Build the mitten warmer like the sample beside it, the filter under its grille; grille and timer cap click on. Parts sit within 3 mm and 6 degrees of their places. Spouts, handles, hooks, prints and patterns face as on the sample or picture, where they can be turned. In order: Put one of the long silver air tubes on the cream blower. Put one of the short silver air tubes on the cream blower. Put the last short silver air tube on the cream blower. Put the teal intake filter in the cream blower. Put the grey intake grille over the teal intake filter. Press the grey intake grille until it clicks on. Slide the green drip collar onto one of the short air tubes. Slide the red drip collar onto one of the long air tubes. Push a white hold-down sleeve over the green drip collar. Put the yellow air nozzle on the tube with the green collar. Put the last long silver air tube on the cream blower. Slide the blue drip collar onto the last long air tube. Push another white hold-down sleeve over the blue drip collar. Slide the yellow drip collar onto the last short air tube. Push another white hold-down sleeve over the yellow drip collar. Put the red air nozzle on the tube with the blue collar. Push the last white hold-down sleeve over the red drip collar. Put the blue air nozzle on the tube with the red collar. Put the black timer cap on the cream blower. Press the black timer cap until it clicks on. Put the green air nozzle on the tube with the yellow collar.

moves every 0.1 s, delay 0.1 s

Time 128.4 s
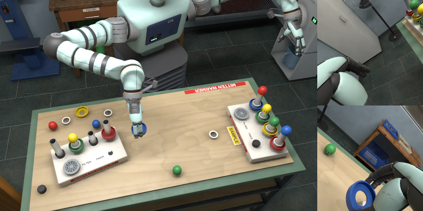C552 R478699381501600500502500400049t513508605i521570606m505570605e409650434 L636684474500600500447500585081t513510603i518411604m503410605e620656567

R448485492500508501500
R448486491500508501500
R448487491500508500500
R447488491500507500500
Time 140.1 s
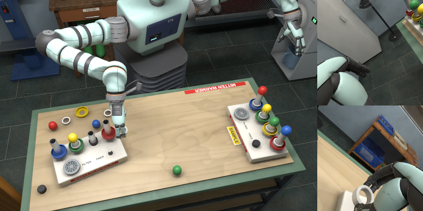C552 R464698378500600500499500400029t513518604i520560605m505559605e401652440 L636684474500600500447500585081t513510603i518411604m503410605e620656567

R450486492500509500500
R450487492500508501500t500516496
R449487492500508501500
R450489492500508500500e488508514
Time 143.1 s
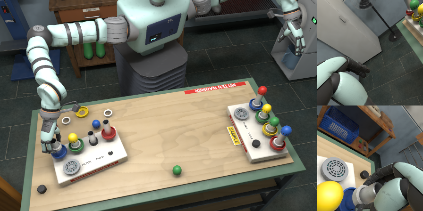C552 R407710368499600499469499405028t512518604i520559605m506559605e384661459 L636684474500600500447500585081t513510603i518411604m503410605e620656566

R499509501t501506499i500497499m500497499
Rt500499500i500501500m500501500
Rt500499500i500501500
Rt500498500i500502500m500502500
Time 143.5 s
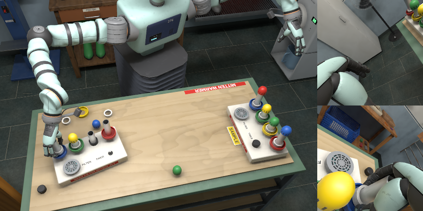C552 R407715368500600499470499405030t512517604i521560605m505560605e384661459 L636684474500600500447500585081t513510603i518411604m503410605e620656566

Rt500498500i500502500m500502500
Rt500498500i500502500m500503500
Rm500501500
R500497501m500501500
R501491502
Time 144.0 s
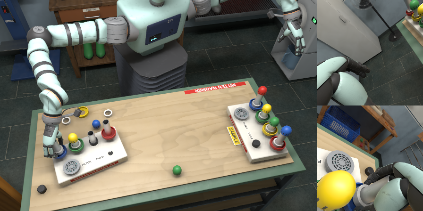C552 R407715368500600499469499405036t512515604i521563605m506563605e384661459 L636684474500600500447500585081t513510603i518411604m503410605e620656566

R501486502t501500500i499501500m500501500
R500490502
R500495501
hold
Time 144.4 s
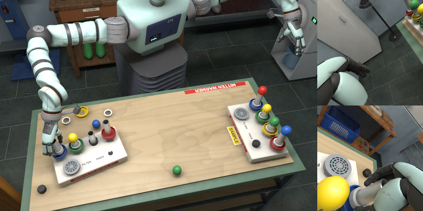C552 R407711368500600499470499405037t513514604i520564605m506564605e384661460 L636684474500600500447500585081t513510603i518411604m503410605e620656566

hold
Rt500503500i500498500m500498500
Rt500505500i500496500m500496500
Ri500496500
Rt500504500i500496500m500496500
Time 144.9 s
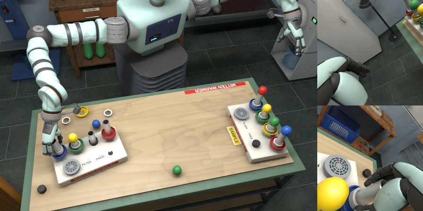C552 R407711368500600499470499405033t513516604i520562605m506562605e384661460 L636684474500600500447500585081t513510603i518411604m503410605e620656566

Rt500504500i500496500m500496500
Ri500496500m500496500
Ri500499500m500499500
Rt500509498i500496499m500496499
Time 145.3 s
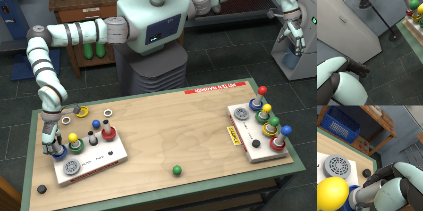C552 R407711368500600499469499405023t513521604i520557605m506557605e384661460 L636684474500600500447500585081t513510603i518411604m503410605e620656566

Rt500501500i500499500m500499500
Rt501508498i500496499m500496499
Rt501515495i499492498m499493497
Rt502519493i499490497m499491496
R500499501t502518494i499492498m500492497
R500503501i499491498
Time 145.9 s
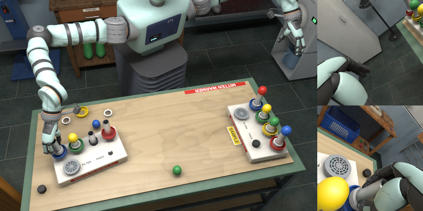C552 R407711368500600499470499405016t513526603i520555605m505554604e384661460 L636684474500600500447500585081t513510603i518411604m503410605e620656566

R500508501t502515495i498492498
R499512501t501511497i499495499m500495499
R499515501t501502500i499499500m500499500
R499513500t501500501m500499501
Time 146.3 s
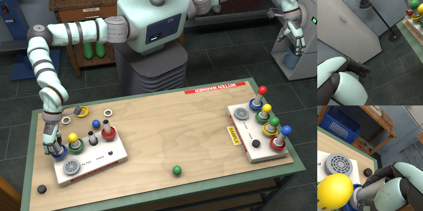C552 R407714368500600498469498405017t512526603i520555605m506555604e384661459 L637684474500600500447500585081t513510603i518411604m503410605e620656566

hold
Rt501503499m500499500
Rt501502499
R499506501i500500501 L499496499
R499502501t500501500i500501500 L498488499
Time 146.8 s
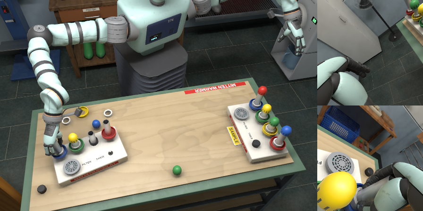C552 R407715368500600498469498405018t512524604i520554604m505555604e384660459 L637684474500600500447500585081t513510603i518411604m503410605e621656566

R498499501t500499500m500501500 L498479500
Rt500498500i500503500m500502500 L498475500e496486496
R499497501t500500501i500501500m500501500 L499477501e493478498
R499490501t500499500i500502500m500502500 L499485502e494483500
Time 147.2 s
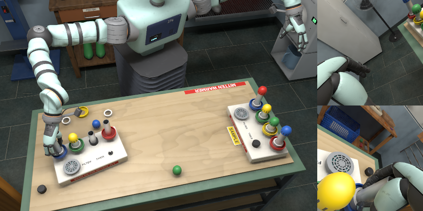C552 R407714368500600499469499405021t512522604i520555604m505556604e384661459 L636677474500600500447500585081t513510603i518411604m503410605e620653565

R500480501t500497500i500504500m500504500 L499494502
R501467501t501489500i500511501m500510501e500502499
R501455500m500510501e501501497
R500450501i500508500e503497495
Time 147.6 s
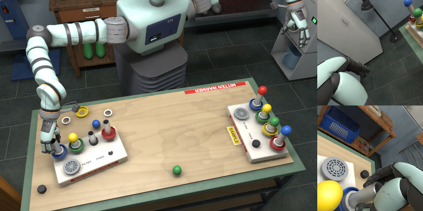C552 R407706368500600499469499405030t512518604i520560605m505561605e384661460 L636674474500600500447500585081t513510603i518411604m503410605e618649565

R500452501e505495493
R500463501
R501475501m500501500
R500487501
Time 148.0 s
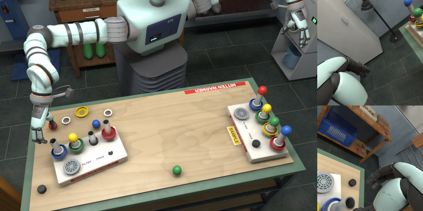C552 R407687368500600499470499405044t513511605i520568605m505567605e385660458 L636674474500600500447500585081t513510603i518411604m503410605e618649565

hold
hold
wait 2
L501499502
hold
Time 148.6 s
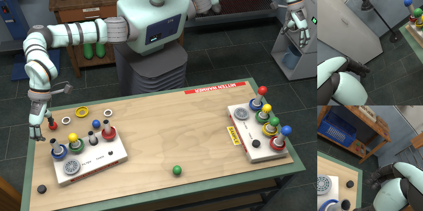C552 R407684368500600499469499405045t513510605i520568605m505568605e385659457 L636674474500600500447500585081t513510603i518411604m503410605e618649565

R500498501
L500499502
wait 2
L500499501 B499500496
B496500484
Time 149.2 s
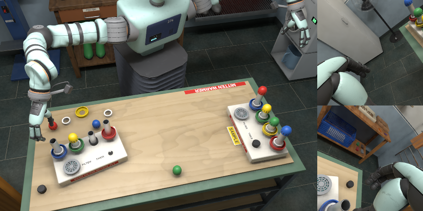C552 R407684368500600499469499405045t513510605i520568605m505568605e386659457 L636674474500600500447500585081t513510603i518411604m503410605e618649566

B493501467
B490502452
B487502442
B486502437
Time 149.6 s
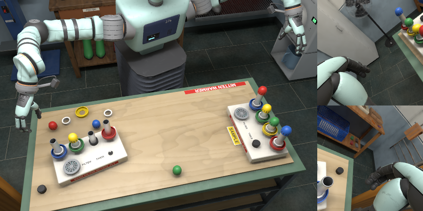C552 R390684379499600499461499408045t513510605i520568605m505568605e377659470 L628674463500600500455500589081t513510603i518411604m503410605e619649556

B486502437
B487502441
B489502450
B492501464
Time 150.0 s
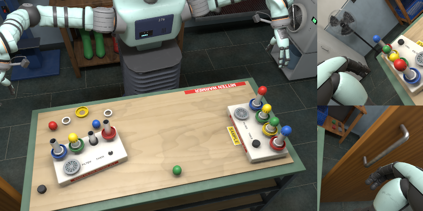C552 R357684406500600499444499417045t513510605i520568605m505568605e362659498 L608674443500600500473500596081t513510603i518411604m503410605e616649536

B496500480
hold
hold
hold
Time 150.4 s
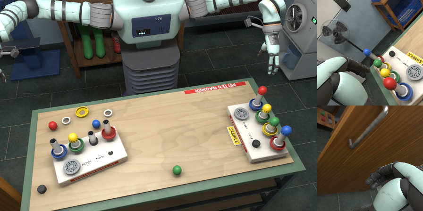C552 R347684418500600499438499422045t513510605i520568605m505568605e359659509 L599674437500600500480500598081t513510603i518411604m503410605e614649529

hold
hold
hold
hold
